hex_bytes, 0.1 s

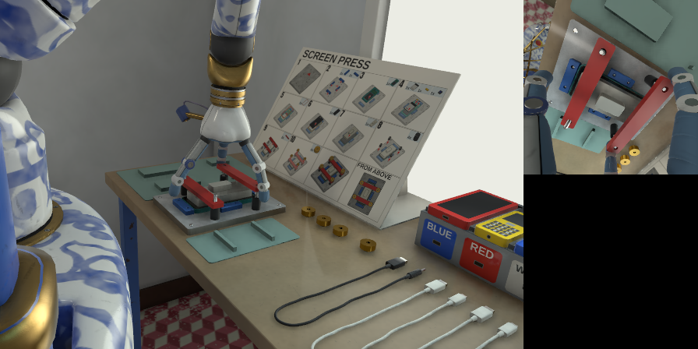R -53 314 784, -3 100 2, 83 1 55, 142, tips 0 -92 141, 82 42 141, -73 42 144. Base. Camera 359, 2 35 94, 100 -6 0

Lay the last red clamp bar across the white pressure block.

800800800800800800004800800800800800800800800800800800800
